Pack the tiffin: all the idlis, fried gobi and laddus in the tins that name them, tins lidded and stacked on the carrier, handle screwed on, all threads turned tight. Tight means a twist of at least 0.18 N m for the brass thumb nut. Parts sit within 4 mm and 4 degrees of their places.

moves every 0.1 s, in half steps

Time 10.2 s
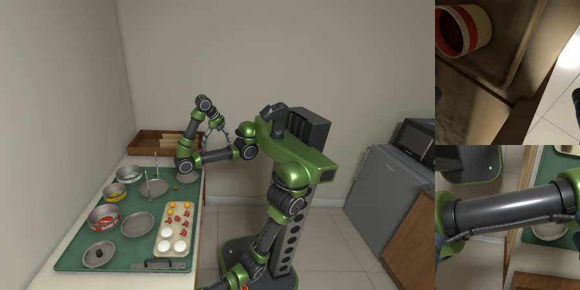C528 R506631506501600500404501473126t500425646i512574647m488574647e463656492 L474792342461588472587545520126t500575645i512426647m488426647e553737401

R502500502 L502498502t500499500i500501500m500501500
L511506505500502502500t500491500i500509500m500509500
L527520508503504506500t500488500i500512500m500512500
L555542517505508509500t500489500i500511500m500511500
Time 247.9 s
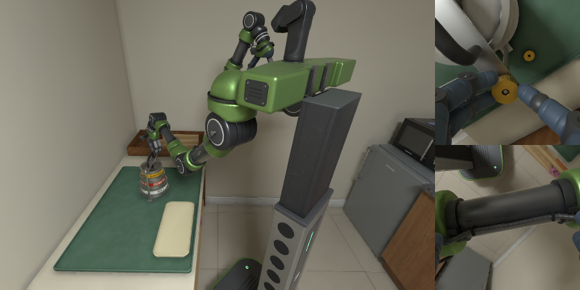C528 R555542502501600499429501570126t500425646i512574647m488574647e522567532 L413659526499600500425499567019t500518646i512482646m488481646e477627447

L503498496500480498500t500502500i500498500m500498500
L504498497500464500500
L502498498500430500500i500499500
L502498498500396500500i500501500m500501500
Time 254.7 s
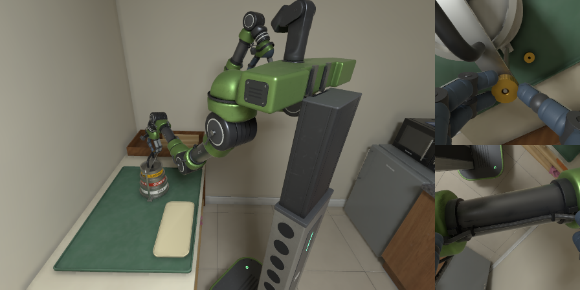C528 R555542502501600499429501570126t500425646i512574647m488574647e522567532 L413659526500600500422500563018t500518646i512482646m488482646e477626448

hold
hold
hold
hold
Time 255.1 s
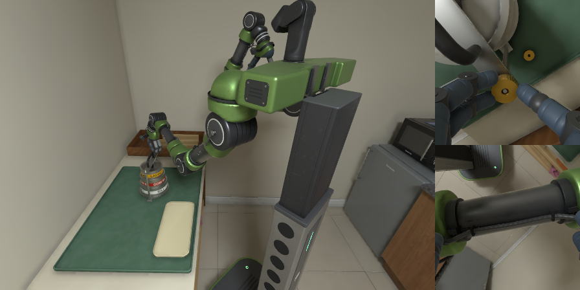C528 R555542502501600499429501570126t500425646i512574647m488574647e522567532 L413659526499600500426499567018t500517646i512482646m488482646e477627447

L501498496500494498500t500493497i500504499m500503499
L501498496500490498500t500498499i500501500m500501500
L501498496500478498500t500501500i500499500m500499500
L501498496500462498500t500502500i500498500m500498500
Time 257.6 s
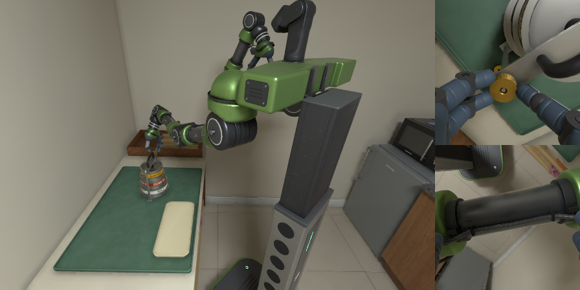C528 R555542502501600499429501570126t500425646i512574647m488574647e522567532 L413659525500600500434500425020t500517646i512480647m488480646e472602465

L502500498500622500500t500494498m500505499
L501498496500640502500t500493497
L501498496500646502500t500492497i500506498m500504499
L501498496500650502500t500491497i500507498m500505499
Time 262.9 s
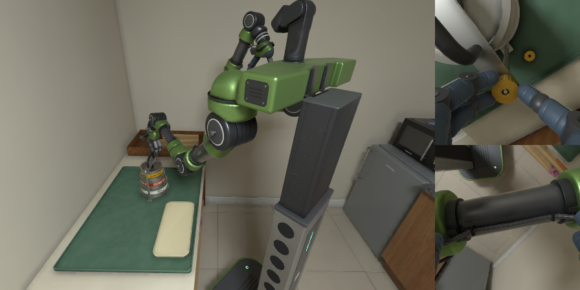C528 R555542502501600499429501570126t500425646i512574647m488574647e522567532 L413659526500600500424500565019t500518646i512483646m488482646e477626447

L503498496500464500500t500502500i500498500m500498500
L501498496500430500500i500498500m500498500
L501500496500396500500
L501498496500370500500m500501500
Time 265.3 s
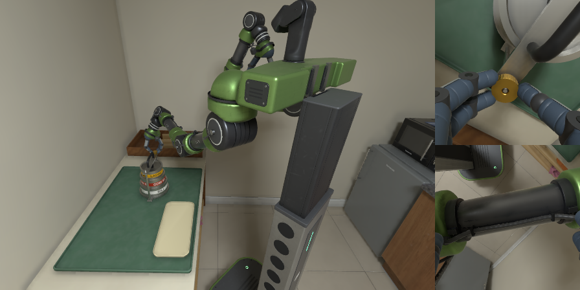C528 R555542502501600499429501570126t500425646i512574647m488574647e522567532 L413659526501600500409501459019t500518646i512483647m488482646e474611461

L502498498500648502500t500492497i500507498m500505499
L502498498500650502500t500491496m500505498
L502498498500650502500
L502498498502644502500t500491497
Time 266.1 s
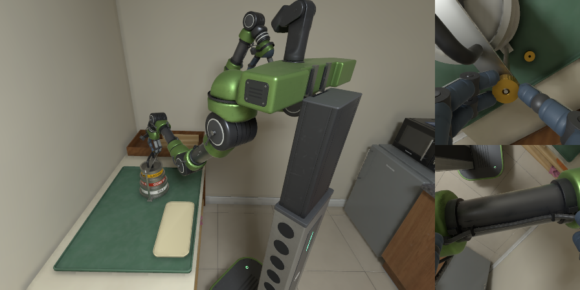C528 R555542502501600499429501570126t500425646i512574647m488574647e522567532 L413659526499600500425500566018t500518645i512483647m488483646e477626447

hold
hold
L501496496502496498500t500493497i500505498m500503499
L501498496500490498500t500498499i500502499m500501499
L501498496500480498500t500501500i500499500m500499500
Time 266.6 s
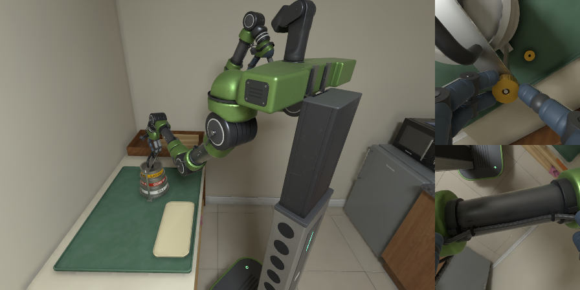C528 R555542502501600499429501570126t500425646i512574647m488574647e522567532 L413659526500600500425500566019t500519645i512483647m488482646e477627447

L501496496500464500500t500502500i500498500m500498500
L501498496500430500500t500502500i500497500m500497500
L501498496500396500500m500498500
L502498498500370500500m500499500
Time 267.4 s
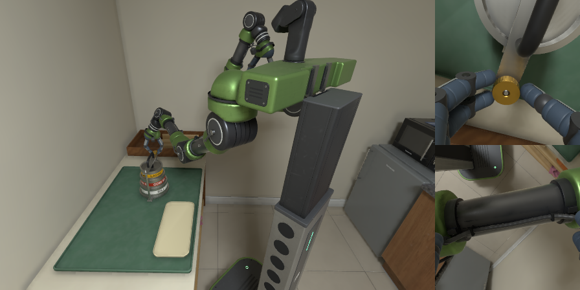C528 R555542502501600500429501570126t500425646i512574647m488574647e522567532 L414659526502600500405502469024t500521646i512480647m488480646e476615458

L501496496498362502500
L501494494498392502500
L501494492498432502500
Lm500499501
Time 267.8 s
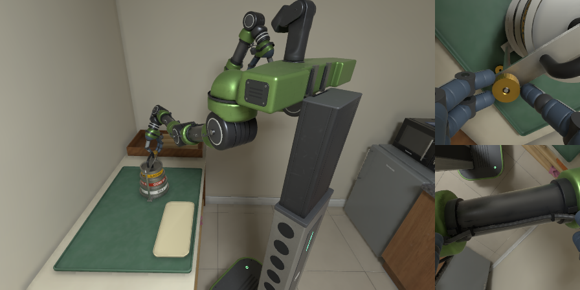C528 R555542502501600500429501570126t500425646i512574647m488574647e522567532 L413659526500600500440500420025t500521646i512479647m488480646e471599466

hold
hold
hold
L503498496500504500500t500498500i500502500m500503500
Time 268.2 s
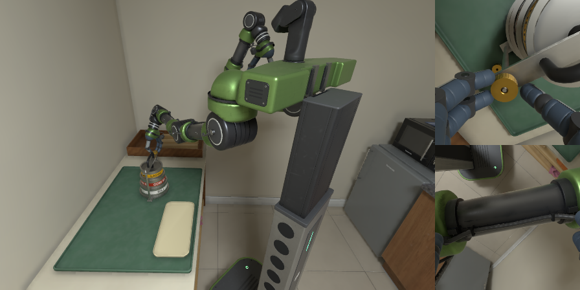C528 R555542502501600500429501570126t500425646i512574647m488574647e522567532 L413659525500600500444500417025t500521646i512479647m488479647e470597467

L503498496500510500500t500495500i500506500m500506500
L503498496500520500500
L503498496500536500500t500495500i500503500m500501500
L501500496500570500500t500498499i500502499m500503499
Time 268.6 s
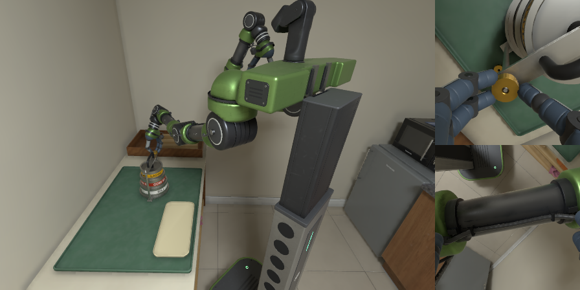C528 R555542502501600499429501570126t500425646i512574647m488574647e522567532 L413659526500600500438500422020t500518646i512482648m488482648e471600466

L501500496500604500500t500495498i500505498m500506498
L501500496500630500500t500492496i500508497m500509497
L501498496500642500500t500491496m500508497
L502498498500648502500t500491497
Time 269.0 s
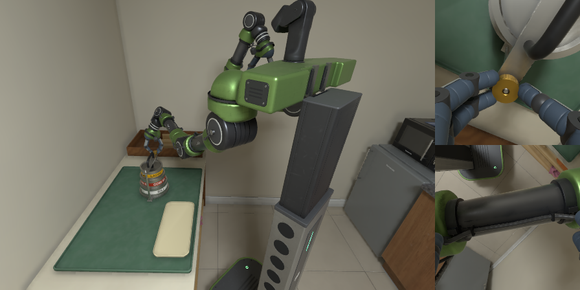C528 R555542502501600499429501570126t500425646i512574647m488574647e522567532 L413659526501600500405501468018t500518645i512483647m488483647e476615458

L502498498500650502500
L502496498502650502500
L502496498502642502500
L502496498502606502500
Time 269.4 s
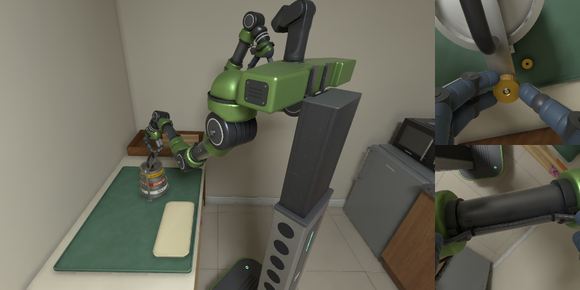C528 R555542502501600499429501570126t500425646i512574647m488574647e522567532 L413659526501600499410502543018t500519645i512484646m488484647e477625450

L502496498504564501500
L502496498502530502500
hold
hold
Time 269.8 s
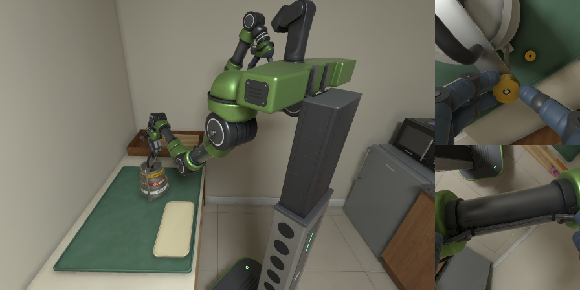C528 R555542502501600499429501570126t500425646i512574647m488574647e522567532 L413659526500600500425500566018t500519645i512484646m488484647e477627447

hold
hold
L501498496502496500500t500492498i500504499m500505499
L501498496500490500500t500497500i500501500m500502500
L501498496500480500500t500501500i500499500m500499500
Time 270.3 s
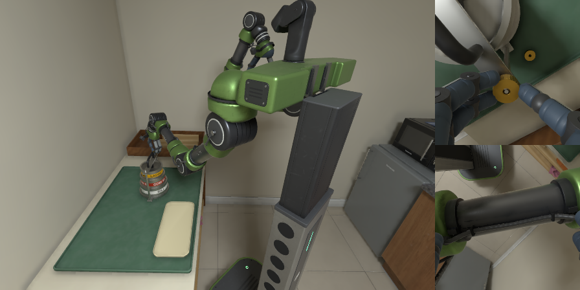C528 R555542502501600499429501570126t500425646i512574647m488574647e522567532 L413659526500600500424500566019t500519646i512484647m488483647e477627447

L501498496500464500500t500502500i500498500m500498500
L501498496500430498500t500502499i500497499m500498499
L501498496500396500500i500498500
L501498496500370500500
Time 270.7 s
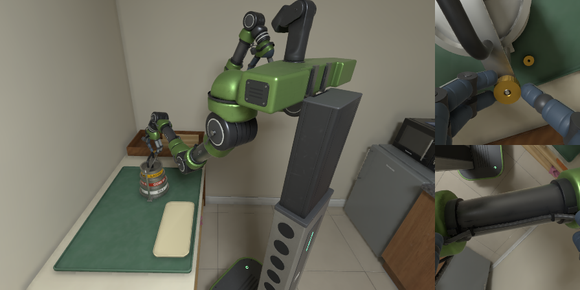C528 R555542502501600500429501570126t500425646i512574647m488574647e522567532 L413659525501600500409501541024t500522645i512481646m488481646e477625449

L502498498500358502500
L500496498500354502500
L500496498498352502500
L500496498498356502500
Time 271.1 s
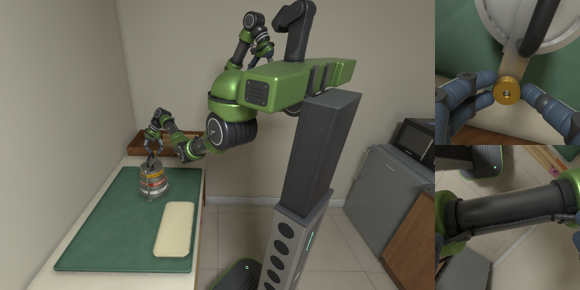C528 R555542502501600500429501570126t500425646i512574647m488574647e522567532 L414659525502600501405502469024t500522645i512481647m488481646e476615458

L499496496498362502500i500499500m500499500
L501494494498392502500
L501494492498432502500
Li500499500
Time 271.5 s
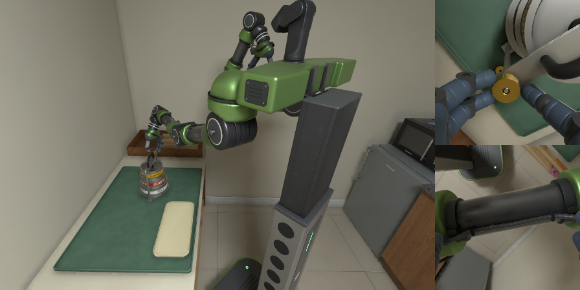C528 R555542502501600500429501570126t500425646i512574647m488574647e522567532 L413659526501600500440501420025t500522645i512480647m488480646e470599466

hold
hold
hold
L503498496500504500500t500499500i500502500m500501500
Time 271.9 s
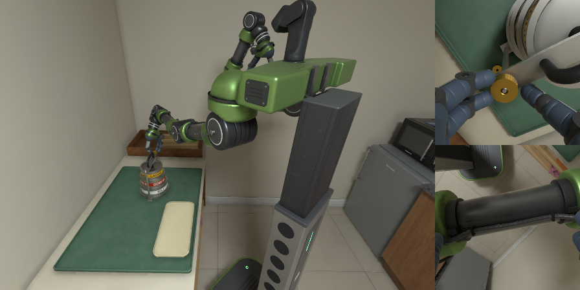C528 R555542502501600500429501570126t500425646i512574647m488574647e522567532 L413659525500600500444500417025t500522645i512480647m488479646e470597467

L501498496500510500500t500496500i500505500m500504500
L501498496500520502500i500505500
L501498496500536502500t500496500i500502500m500499500
L501498496500570500500t500501500m500501500
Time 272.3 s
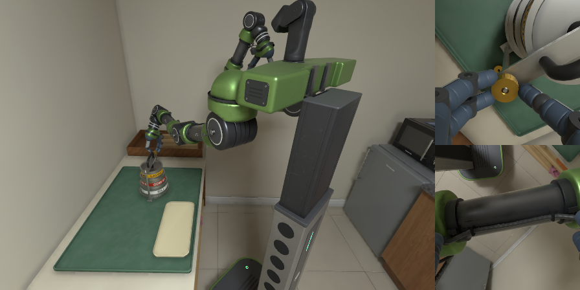C528 R555542502501600499429501570126t500425646i512574647m488574647e522567532 L413659526500600500438500422021t500519645i512482647m488481647e471600466

L502498498500604500500t500497499i500504498m500503499
L502498498500630500500t500494498i500507498m500506499
L502498498500642502500t500491497i500508497m500507498
L502498498500646502500i500507498
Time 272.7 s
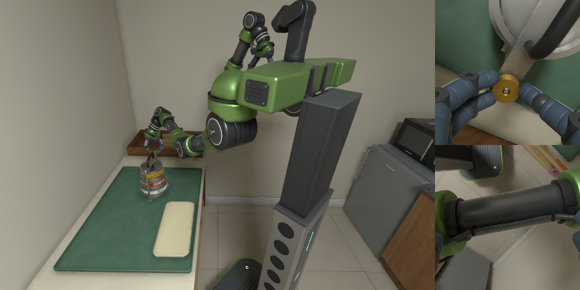C528 R555542502501600499429501570126t500425646i512574647m488574647e522567532 L413659526501600500405501469019t500519645i512483646m488483646e476615458

L502498498500648502500
L502498498500650502500
L502496498502642502500
L502496498502606502500
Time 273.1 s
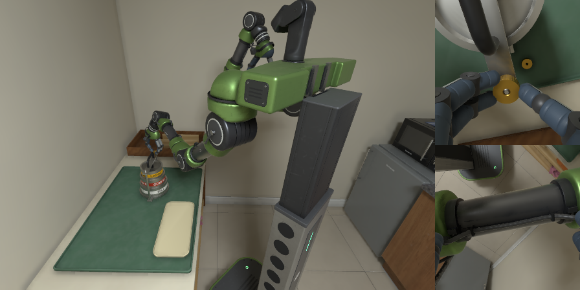C528 R555542502501600499429501570126t500425646i512574647m488574647e522567532 L413659526501600499410501543018t500519645i512484646m488483646e477625450

L502496498502564502500
L502496498502530502500
hold
hold
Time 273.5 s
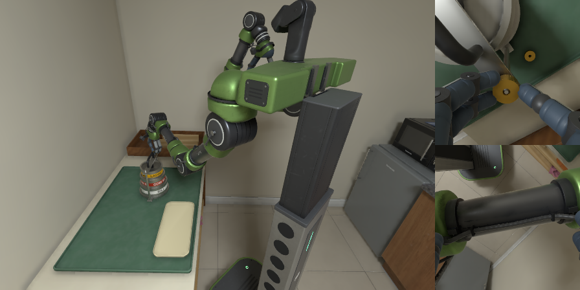C528 R555542502501600499429501570126t500425646i512574647m488574647e522567532 L413659526500600500425500566018t500519645i512484646m488483646e477627447

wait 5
L503496496
hold
hold
hold
L503496496500496500500t500493498i500503499m500504499
L503496496500490500500t500498500i500501500m500501500
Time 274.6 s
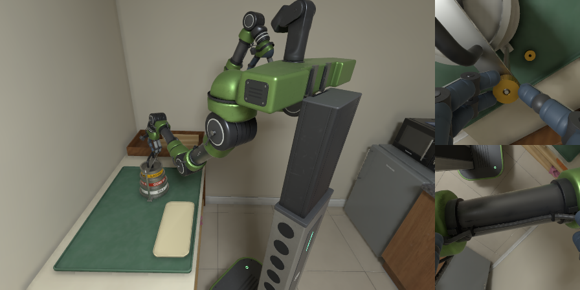C528 R555542502501600499429501570126t500425646i512574647m488574647e522567532 L413659526500600500425500566018t500519645i512484646m488483646e477627447

L504496497500480500500t500501500i500499500m500499500
L504496497500464500500t500502500i500498500m500498500
L501496496500430500500i500498500
L501498496500396500500
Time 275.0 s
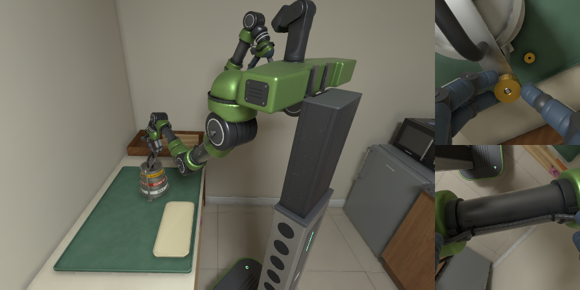C528 R555542502501600500429501570126t500425646i512574647m488574647e522567532 L414659526500600500416500554023t500522646i512483646m488481646e477626448

L501498496500370500500
L502498498500358500500t500499499
L500496498500354502500
L500496498498352502500
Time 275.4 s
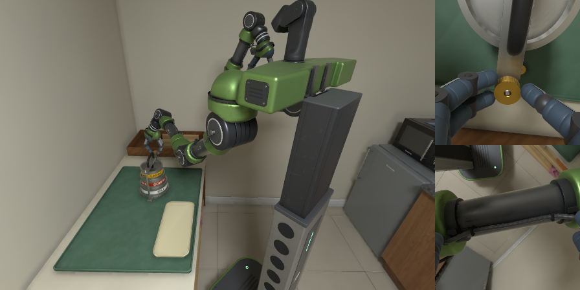C528 R555542502501600500429501570126t500425646i512574647m488574647e522567532 L414659525502600500401502488023t500522645i512482647m488481646e477619455

L501496496498354502500
L501496496498360502500
L501496494499392504500
hold
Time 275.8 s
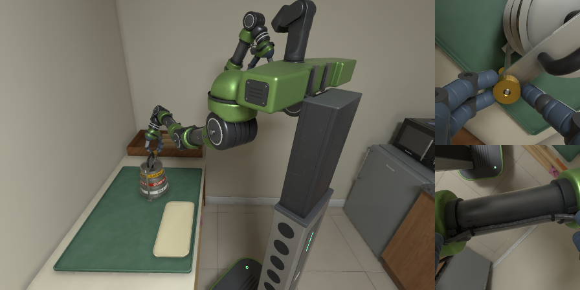C528 R555542502501600500429501570126t500425646i512574647m488574647e522567532 L414659526501600501434501425023t500521645i512482647m488481646e472602465

hold
L501496494
L501496494500496500500
hold
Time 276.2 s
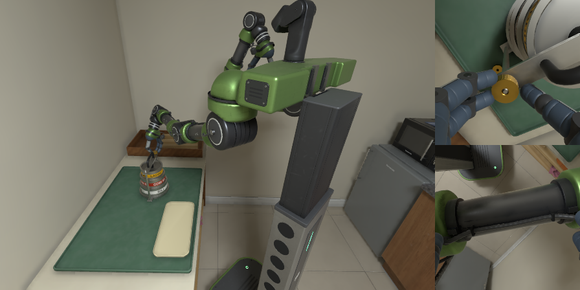C528 R556542502501600500429501570126t500425646i512574647m488574647e522567532 L414659525499600500444500417024t500521645i512482647m488480647e470598466

hold
L499498496500504498500t500499501
L499498496500510498500t500497501
L499498496500522500500t500496501
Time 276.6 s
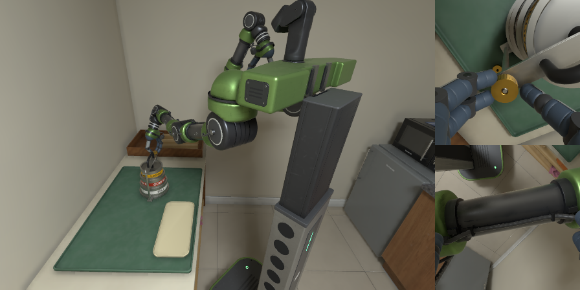C528 R555542502501600499429501570126t500425646i512574647m488574647e522567532 L413659525500600500443500418023t500521646i512481647m488480647e470597467

L499498496502536500500t500495500
L500498498502570500500t500494500
L500500498502602500500t500498499i500502499m500501500
L502500498500630500500t500495498i500506498m500504499
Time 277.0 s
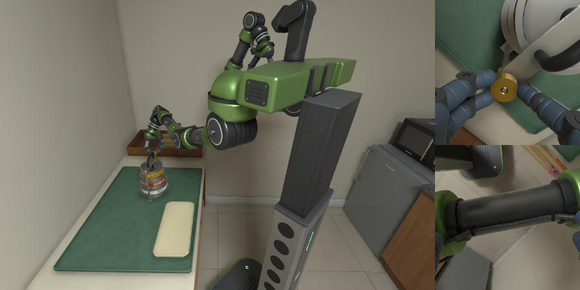C528 R555542502501600499429501570126t500425646i512574647m488574647e522567532 L413659526501600500422501437020t500517646i512480647m488480647e473607463

L502498498500642502500t500492496i500508497m500507498
L502498498500648502500i500508498
L502498498502648502500t500491496
L504498497502650502500t500491497
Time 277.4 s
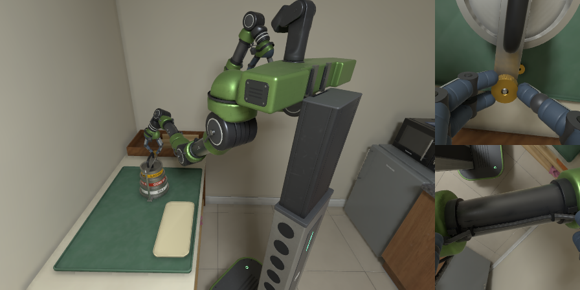C528 R555542502501600499429501570126t500425646i512574647m488574647e522567532 L413659526502600500400502506018t500517645i512483646m488482646e477621454

L504496497503642504500i500505498
L502496498503606504500
L502496498503564504500
hold
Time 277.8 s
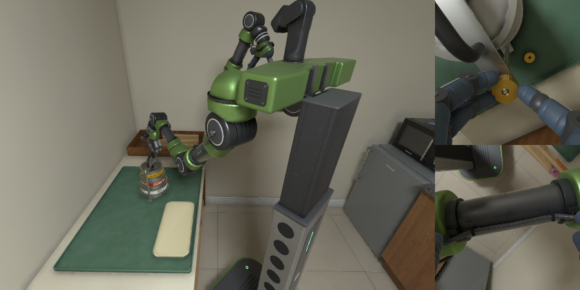C528 R555542502501600499429501570126t500425646i512574647m488574647e522567532 L413659526500600500422500563018t500518645i512483646m488482646e477626448

hold
hold
hold
L501498496500496498500t500493498i500504499m500504499
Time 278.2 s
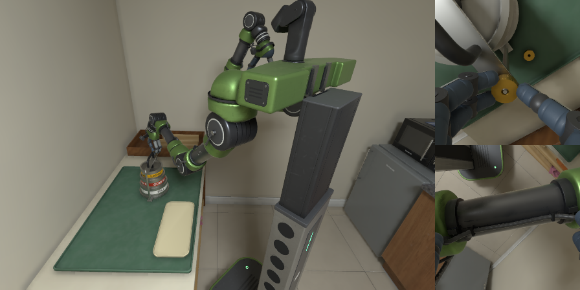C528 R555542502501600499429501570126t500425646i512574647m488574647e522567532 L413659526499600500425499567018t500517645i512483646m488482646e477627447

L503498496500490498500t500498500i500501500m500501500
L503498496500478498500t500501500i500499500m500499500
L503498496500462498500t500502500i500498500m500498500
L501498496500430498500i500498500
